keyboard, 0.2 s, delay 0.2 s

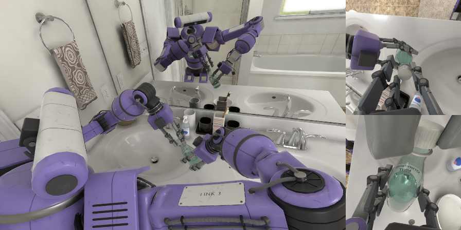R 28 644 510, -48 81 34, 49 -7 87, 61. L -26 529 518, 45 87 -18, -89 44 -10, 31. Camera 748, -6 60 80, 100 9 0

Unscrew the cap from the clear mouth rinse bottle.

R> x12 L> d1 r1 w1 k4 q7 j2 x31
